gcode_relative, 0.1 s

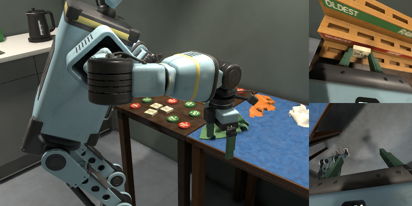R 335 -507 957, 0 0 -100, 0 -100 0, 110. L 467 350 823, 65 27 -71, 48 -87 11, 47. Base. Camera -29 -1198 1442, 23 88 -42, 96 -27 -4

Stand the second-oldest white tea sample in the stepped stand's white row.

T2 G91 G1 X-0.7 Y-2.3 Z-3.4 A2.4 B-1.8 C0.6 S36.1
